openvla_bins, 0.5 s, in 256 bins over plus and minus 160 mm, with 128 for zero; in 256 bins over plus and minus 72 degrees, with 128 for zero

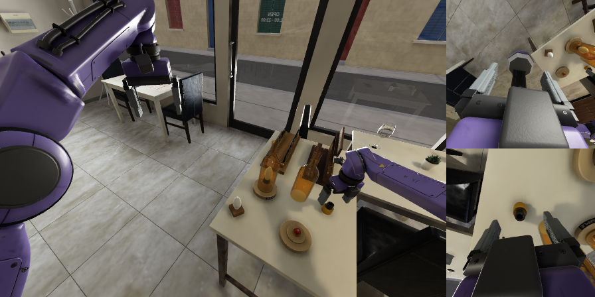R 440 204 666, 0 78 62, -100 5 -7, 94. L -174 -105 455, 0 78 62, 99 -10 12, 94. Base. Camera 657, 0 -78 -62

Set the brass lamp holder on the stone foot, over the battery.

129 152 149 128 128 128 255 128 128 128 128 128 128 255 128 128 128
